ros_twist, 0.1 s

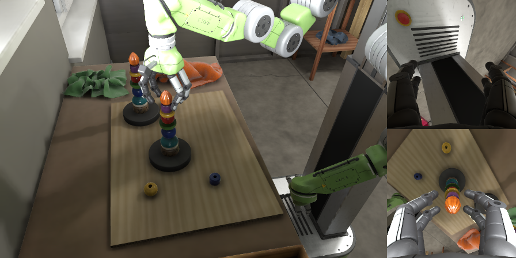R 587 64 1036, 0 1 -100, 81 -58 0, 49, tips 18 -32 147, 18 33 146, -18 32 147, -18 -32 146. L 88 67 507, -33 -46 -82, 4 -88 48, 126, tips 18 74 147, 18 -74 147, -18 -74 147, -18 74 147. Base. Camera 624 698 1489, -13 -74 -66, -99 17 0

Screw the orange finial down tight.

right_twist: {linear: {x: -0.003, y: 0.001, z: -0.007}, angular: {x: 0.06, y: -0.01, z: 2.09}}
right_gripper: {position: 0.049}
right_thumb: {thumb_x: 0.000, thumb_y: 0.000, thumb_z: 0.000}
right_index: {index_x: 0.000, index_y: 0.000, index_z: 0.000}
right_middle: {middle_x: 0.000, middle_y: 0.000, middle_z: 0.000}
right_ring: {ring_x: 0.000, ring_y: 0.000, ring_z: 0.000}
left_twist: {linear: {x: 0.000, y: 0.000, z: 0.000}, angular: {x: 0.00, y: 0.00, z: 0.00}}
left_gripper: {position: 0.126}
left_thumb: {thumb_x: 0.000, thumb_y: 0.000, thumb_z: 0.000}
left_index: {index_x: 0.000, index_y: 0.000, index_z: 0.000}
left_middle: {middle_x: 0.000, middle_y: 0.000, middle_z: 0.000}
left_ring: {ring_x: 0.000, ring_y: 0.000, ring_z: 0.000}
cmd_vel: {linear: {x: 0.000, y: 0.000}, angular: {z: 0.00}}
